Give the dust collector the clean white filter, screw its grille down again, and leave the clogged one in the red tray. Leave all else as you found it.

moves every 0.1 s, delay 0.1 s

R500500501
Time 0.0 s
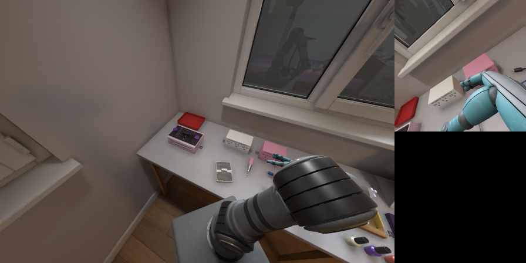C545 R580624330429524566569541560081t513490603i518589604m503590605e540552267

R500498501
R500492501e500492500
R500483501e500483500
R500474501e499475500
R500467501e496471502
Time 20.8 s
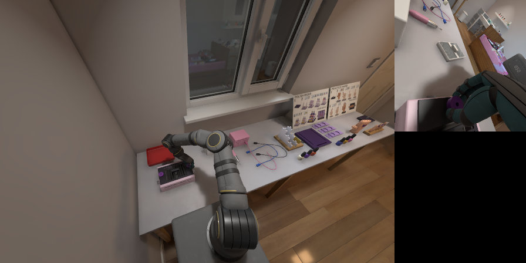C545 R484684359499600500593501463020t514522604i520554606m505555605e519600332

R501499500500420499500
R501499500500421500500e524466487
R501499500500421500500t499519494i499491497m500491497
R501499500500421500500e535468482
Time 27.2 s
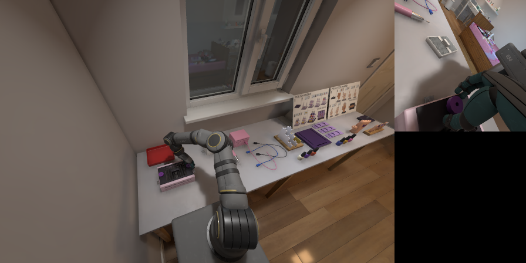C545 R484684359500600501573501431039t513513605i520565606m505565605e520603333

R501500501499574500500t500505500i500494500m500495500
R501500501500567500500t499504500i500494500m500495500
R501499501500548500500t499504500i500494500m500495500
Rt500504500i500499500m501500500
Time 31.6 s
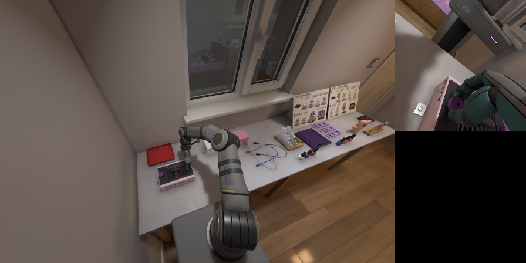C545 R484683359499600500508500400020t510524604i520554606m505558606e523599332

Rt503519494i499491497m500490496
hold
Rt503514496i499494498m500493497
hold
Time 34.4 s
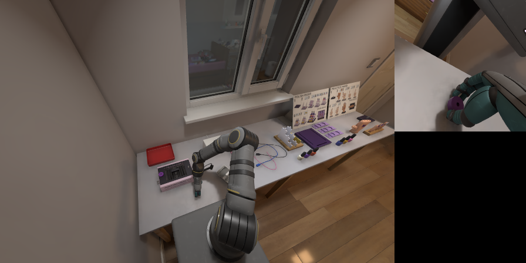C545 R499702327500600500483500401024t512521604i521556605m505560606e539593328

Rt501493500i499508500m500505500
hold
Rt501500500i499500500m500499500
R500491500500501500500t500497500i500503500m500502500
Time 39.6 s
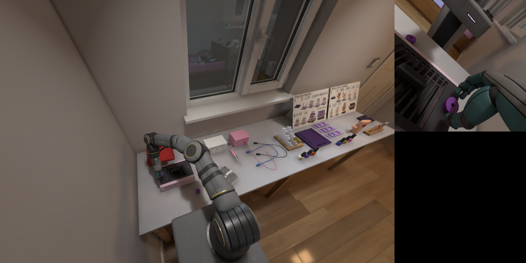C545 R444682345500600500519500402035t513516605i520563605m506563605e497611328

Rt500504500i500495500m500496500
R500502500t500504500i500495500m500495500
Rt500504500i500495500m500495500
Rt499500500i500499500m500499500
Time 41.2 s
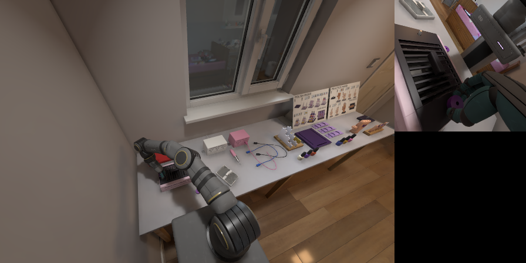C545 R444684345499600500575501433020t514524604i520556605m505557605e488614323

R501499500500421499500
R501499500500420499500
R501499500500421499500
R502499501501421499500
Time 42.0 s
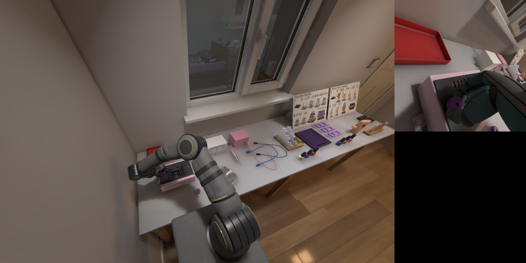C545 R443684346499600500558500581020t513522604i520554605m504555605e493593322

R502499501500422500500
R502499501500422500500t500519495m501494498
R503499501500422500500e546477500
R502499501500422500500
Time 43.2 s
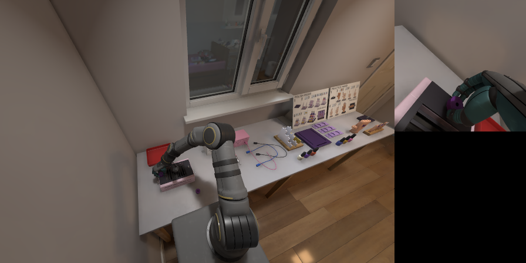C545 R443684345500600500405500470020t512522605i520554605m506556605e515581324

R501499503500422500500
R501499502500422500500
R500499502500422499500
R500499502500422499500t502519494m499492497
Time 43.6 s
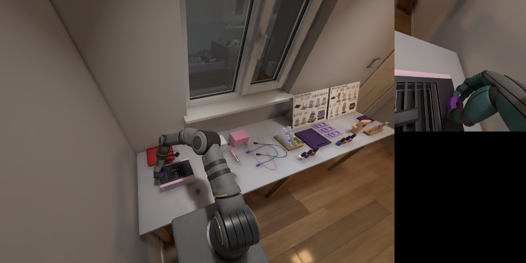C545 R444684345499600500459500409020t512523604i520554605m506557605e505594328

R499499501500422499500
R499499501500426499500t502514496i499494498m500493498
R499499500500443499500t500505499i500498499m501498499
R499499500500463499500t499499500i500501500m501501500
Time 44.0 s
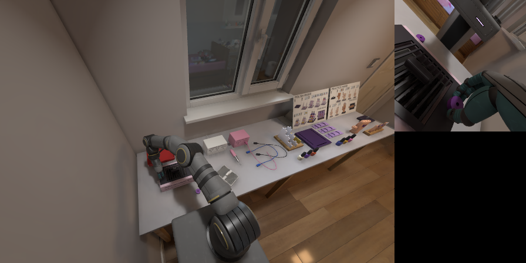C545 R444684345499600500538500408020t512523604i520555605m505557605e490607324

R500499500500481499500t499499500m500502500
Rt499499500i500502500m500502500
R500499500500497500500t499498500i500503500m500503500
Rt500495500i500506500m500505500
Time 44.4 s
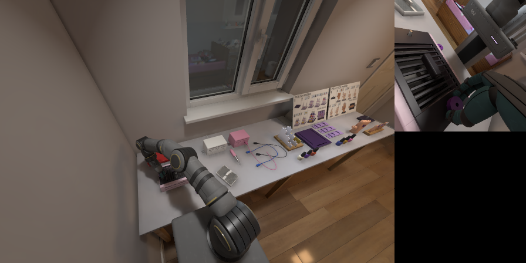C545 R444684345500600500559500419025t512520605i520556605m506559605e484610321

Rt500491499i500509500m500507500
hold
Rt501496500
hold
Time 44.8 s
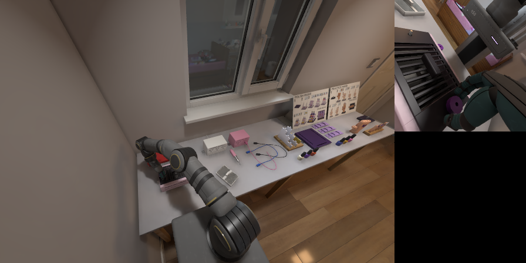C545 R444684345500600500559500419040t512512604i520565605m506565605e484610321

hold
R501499501t500501500
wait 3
R501500500500522500500
R501500500500544500500
R502500500500563501500
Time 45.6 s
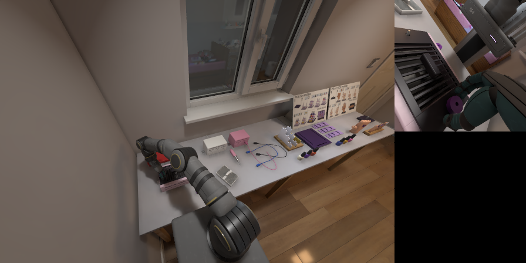C545 R444684346500600500552500414041t513513604i520566605m506566605e485610321

R502499501500571501500
R501498500499574501500e548460516
R501498500499575500500
R501499500499575500500
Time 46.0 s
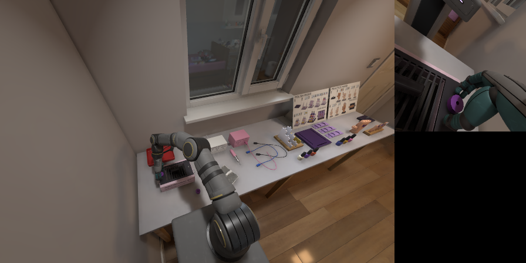C545 R444684345500600501482501402041t513513604i520566605m506566605e497602327

R501499500499576500500
R502499500499576501500
R502499500500576501500
R502499501500575501500
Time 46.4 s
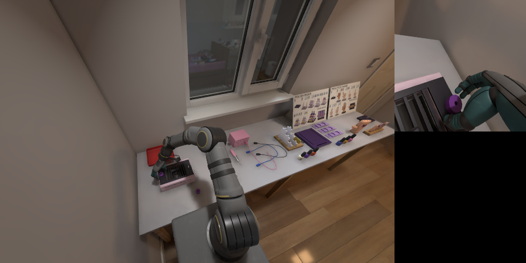C545 R443684345500600500417500444041t513513604i520566605m506566605e510588327

R502499501500575500500
R503500501500575500500
R503500500500575500500
R503500500500575500500e498496497
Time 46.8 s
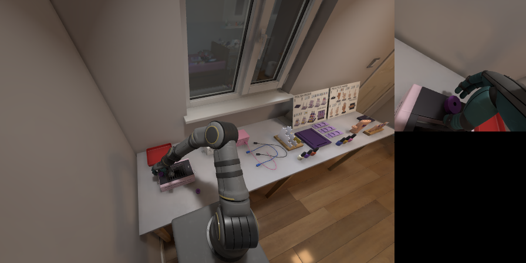C545 R443684346500600500402500520041t513513604i520566605m506566605e517579323

R503500500500574500500
R503500499500574499500e475508500
R503500499501574499500
R502500498501575499500
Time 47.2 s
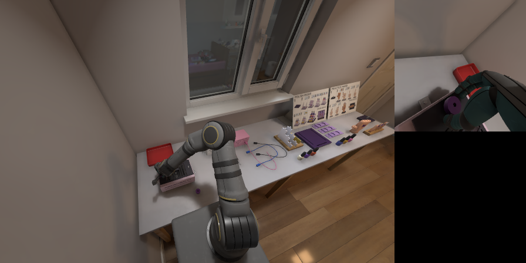C545 R443684346499600499445500583041t513513604i520566605m506566605e514578322

R502499498501575499500e457524500
R501499498500575499500
R501500498500575499500
R501500498500574499500
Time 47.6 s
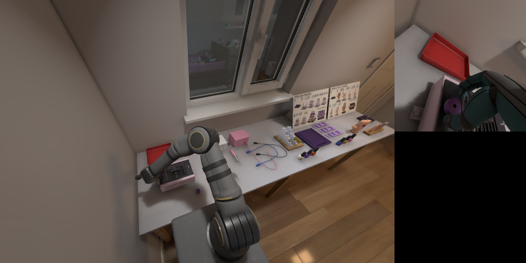C545 R444683346499600500521500598041t513513604i520566605m506566605e503584322

R500500498500574499500
R500500498500574499500
R500500498499574500500
R501500498499574500500
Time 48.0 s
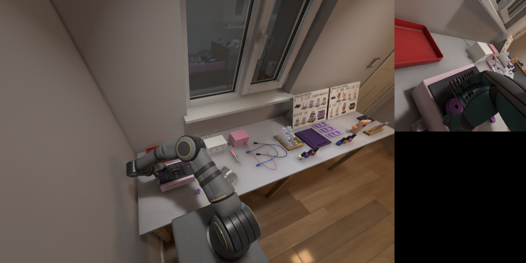C545 R444683346499600500584500554041t513513604i520566605m506566605e491594322

R501500499499574500500
R501500499500574500500
R500500500500574500500t500503500i500497500m500497500
R501499500500574500500t500505500i500495500m500495500
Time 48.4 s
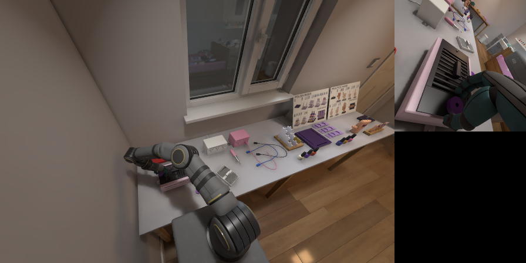C545 R444684346499600500597501478040t513513604i520566605m506566605e486606321

R501499501499574500500m500495500
R501499501499574500500t500505500i500495500m500495500
R501499501499570500500t500504500i500495500m500495500
R501499501499552500500t500504500i500495500m500495500
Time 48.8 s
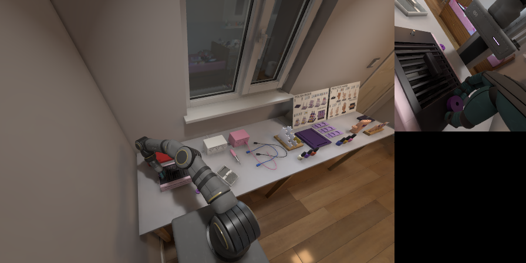C545 R444684346500600501553501415029t513518604i520560605m506560605e488613324

R501499500499531500500t500504500i500495500m500497500
Rt500504500i499497500m500499499
Rt500504500i499501500
Rt500503499i499498499m499496499
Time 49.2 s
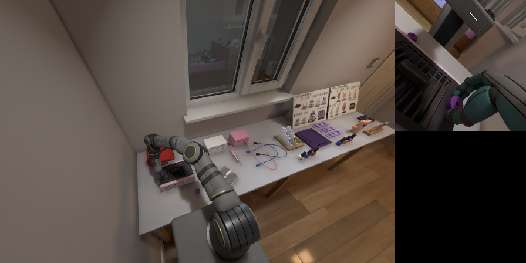C545 R444684345501600500519499402024t513522605i520557606m506559606e496612328

Rt500509497i499493498m499492498
R500499500500496501500t501516495i499489497m499489497
R500499501501477501500t501518494i499489497m499489496
R500499501501454500500
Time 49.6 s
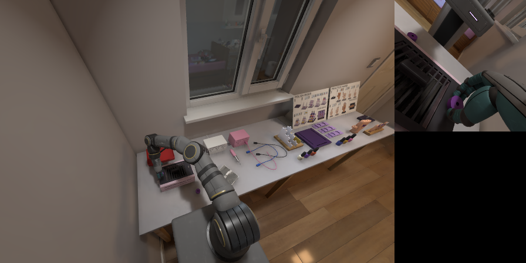C545 R444684345500600499521499402021t513523604i520555605m505558605e496612328

R500499501501435500500
R500499500500425499500t500516495
R500499500500422499500
R500498500500420499500
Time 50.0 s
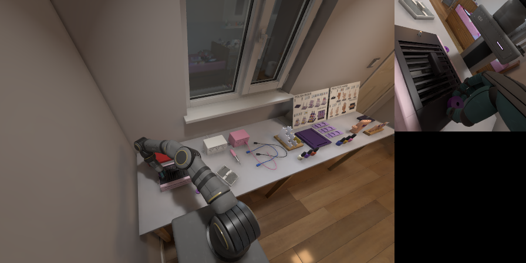C545 R444684346499600500574501433019t514524604i521554605m504557605e488613324

R501498500500420499500
R501498500500420499500
R501498500501420499500
R502499500501420499500t498517494i498492498m501491497
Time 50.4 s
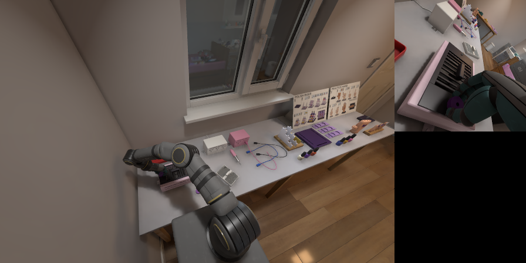C545 R444684346499600500600501510019t514523604i521554605m504557605e486605321

R502499500501420499500e528458503
R503499500500420499500
R502499500500420499500
R503499500500421499500i499494498m500493497
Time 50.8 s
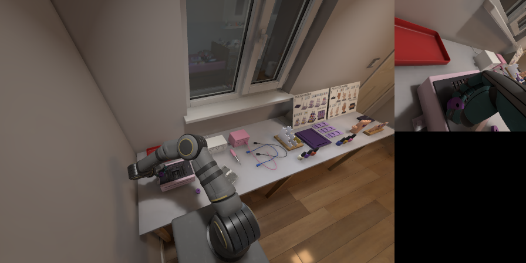C545 R444684346499600500559500581020t513522604i520552605m505555605e493592322

R503499500500421499500e544466501
R504499500500421499500
R504499500500420499500i499495498m500494498
R504499501500420499500e544483501
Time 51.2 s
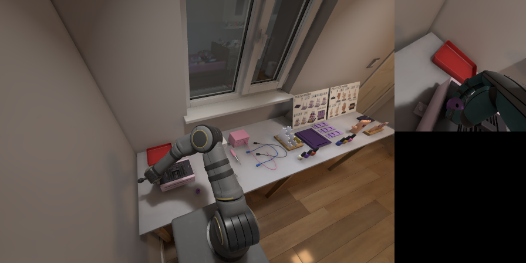C545 R443684346500600500481500598020t514521604i520552605m506555605e505582322

R504499501500420500500
R504499502501421500500
R504499502501421501500t497519494
R503498503501421500500
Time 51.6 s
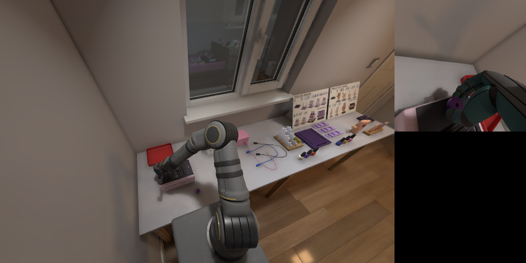C545 R443684345500600500414500551020t514522604i520553605m506555605e516578322

R503499503500420500500
R503499503500420500500e479524511
R503499503500420499500
R503499504501421500500
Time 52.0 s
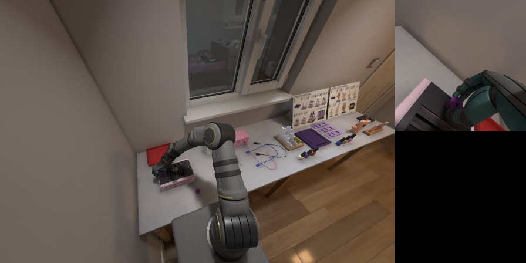C545 R443684345499600500404499471020t514522604i520553605m506555605e515581324

R502499504501421499500
R502499503500421500500
R501499503500421499500
R500499502500421499500t496517494i499492498
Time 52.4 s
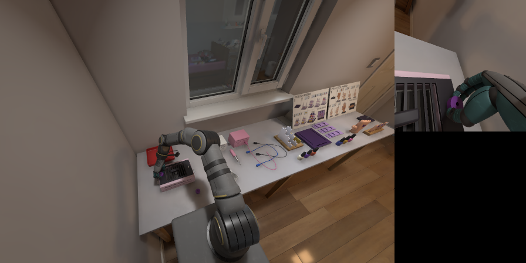C545 R444684345499600500458500409020t514523604i520554605m506557605e505593328

R500499502501421499500
R500498501500425499500t497513496i499494498m499493497
R500498500500441499500t500504499i499498499m500497499
R499498500500461499500t502499500i500501500m500499500
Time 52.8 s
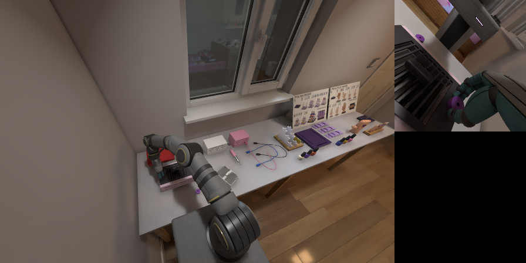C545 R444684346499600500537500407020t511524604i521554605m506558605e490606324

Rt502499500i500502500m500501500
Rt500499500i500502500m500502500
R501499500t500498500i500503500m500503500
Rt499494500i500506500m500505500
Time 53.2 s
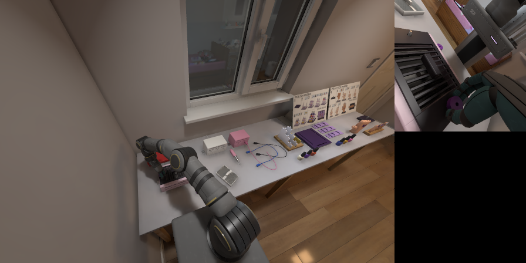C545 R444684346500600500558500419024t514521604i521557605m506559606e484609321

Rt499492500i500508500m500506500
hold
hold
R501500500500522500500
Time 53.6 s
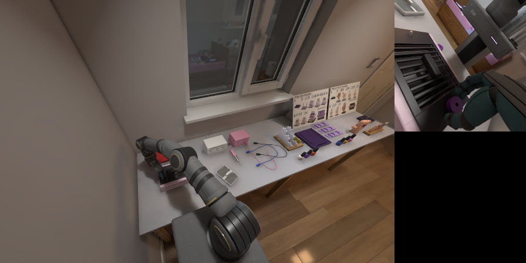C545 R444684346500600500559500419038t513514604i521564605m506565606e484609321

R501500500500543500500
R501500501500563500500i499501500
R501499501500571501500
R501498500499574501500
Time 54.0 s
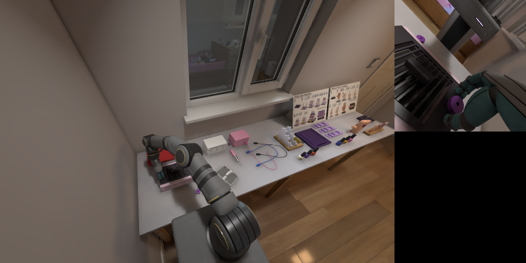C545 R444684346500600501521501402040t513513604i520565605m506566606e489607324

R501498500499575501500
R501498500499575501500
R501499500499575500500
R501499500499575500500e537456490
